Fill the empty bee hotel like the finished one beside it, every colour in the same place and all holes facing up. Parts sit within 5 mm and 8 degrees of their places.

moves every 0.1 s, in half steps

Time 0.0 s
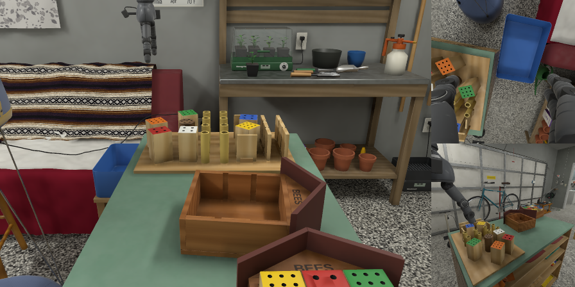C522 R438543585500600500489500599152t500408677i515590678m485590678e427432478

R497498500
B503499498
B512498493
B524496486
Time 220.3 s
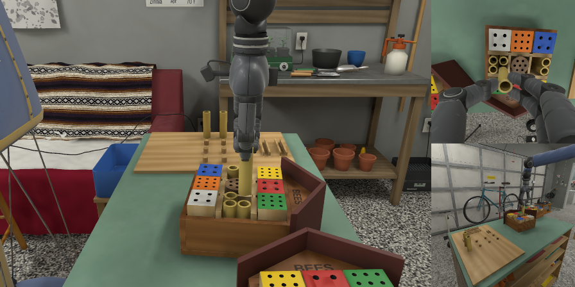C522 R514562406499600502512498599014t500482675i515517677m485519678e427450343

R499510502
R496506502
R492506501
R493510502
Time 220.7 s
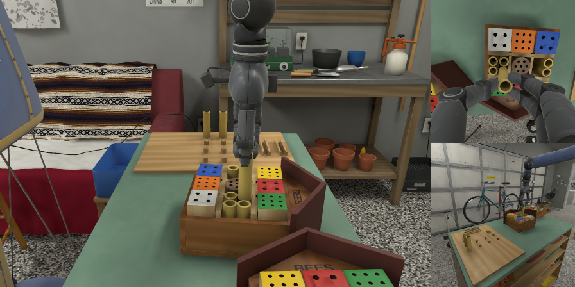C522 R514565405499600502512498599014t500482675i515517677m485519678e427451342

R496514502
R499522502
R499530502
R499536502
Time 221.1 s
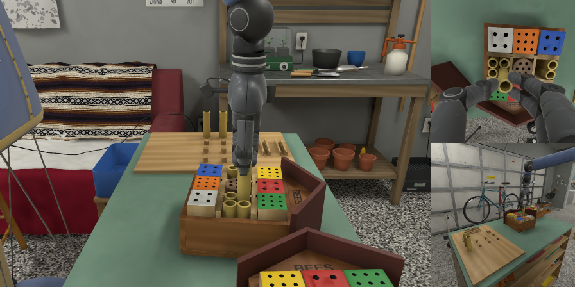C522 R514570405499600502512498599014t500482675i515517677m485519678e429454341

R500538500501500498500e510522498
R499538502
R497534503
R497526503500500500500
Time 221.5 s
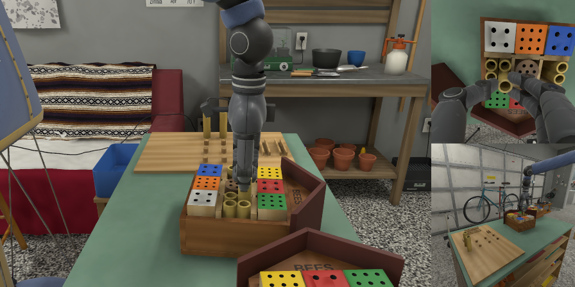C522 R514579405499600503512497599014t500482675i515517677m485519678e430458341

R497518500
hold
hold
R497496503
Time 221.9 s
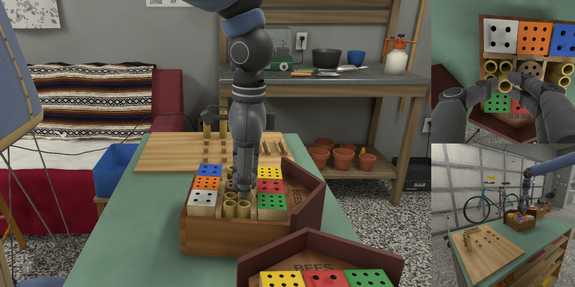C522 R514582405499600503512497599014t500482675i515517677m485519678e431460341

hold
Rt500511496i500494498m500488496
Rt500504499i500498500m500496499
Rt500499500i500501500m500501500
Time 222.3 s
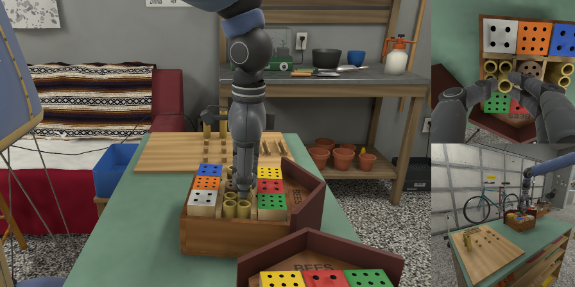C522 R514582405499600503512497599015t500481676i515517677m485520678e431460341

Rt500498500i500502500m500502500
Rt500497500i500503500m500503500
Rt500497500i500504500m500504500
Rt500494500i500507500m500505500
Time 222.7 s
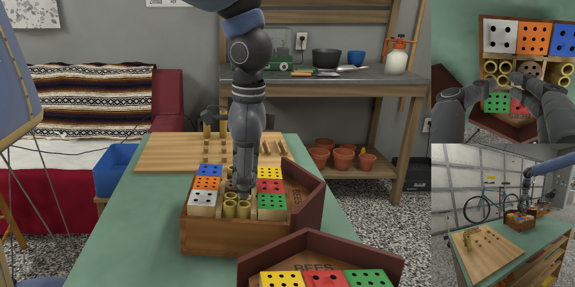C522 R514582405499600503512497599022t500478676i515520677m485523678e431460341

hold
Ri500504501
hold
R499494502
R499486502t500499500
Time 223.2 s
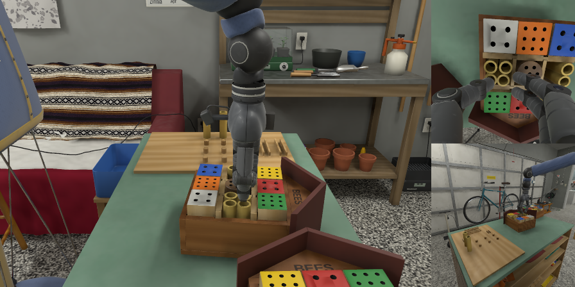C522 R514582405499600503512497599031t500473676i515526678m485527678e431460341

R498478506
R496466520
R495458537e509480521
R495466569500496500500e522480536
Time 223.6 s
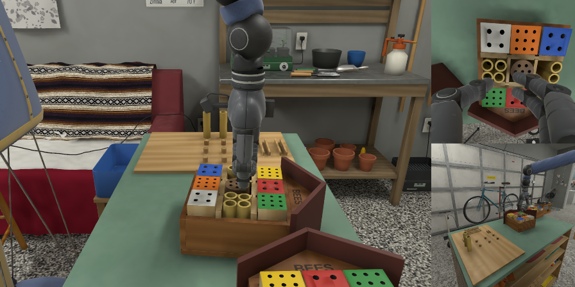C522 R514576409499600503512497599032t500472676i515526678m485527678e431456342

R494480594500492500500e536486551
R494492604500488500500e543492557
R492496606500484500500e544494560
R492498606500484500500e544496563
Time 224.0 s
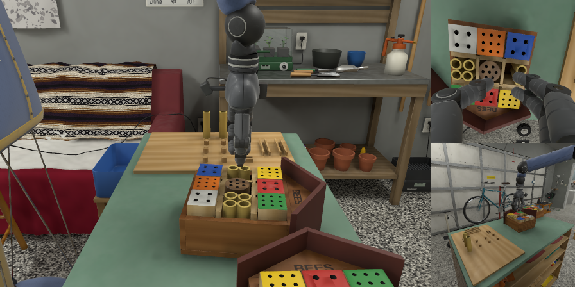C522 R513573430499600502503498600032t500472676i515526678m485527678e439453355

R492498606500482500500e543498567
R492496606500480500500e542498569
R491496607500480500500e541498573
R492496606500482500500e538498573
